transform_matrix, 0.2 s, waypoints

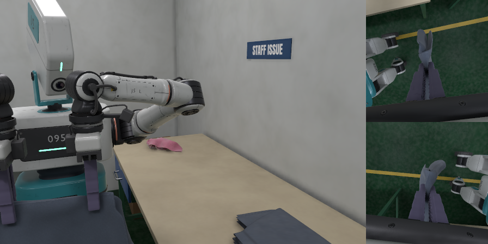R 418 -89 1126, 0 0 -100, -100 6 0, 8. L 429 78 1127, 0 0 -100, 100 -6 0, 7. Base. Camera 1077 55 1441, -92 34 -21, 35 94 -2
right matrix: -0.058 -0.998 0.001 0.418 -0.998 0.058 0.001 -0.089 -0.001 -0.001 -1.000 1.126; gripper: 0.008
left matrix: 0.058 0.998 -0.004 0.429 0.998 -0.058 -0.002 0.078 -0.002 -0.004 -1.000 1.127; gripper: 0.007
base: 0.000 0.000 0.000

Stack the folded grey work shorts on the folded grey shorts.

right matrix: -0.060 -0.998 0.002 0.418 -0.998 0.060 0.001 -0.089 -0.001 -0.002 -1.000 1.127; gripper: 0.006
left matrix: 0.060 0.998 -0.003 0.428 0.998 -0.060 -0.001 0.078 -0.001 -0.003 -1.000 1.128; gripper: 0.006
base: 0.048 -0.001 -0.002
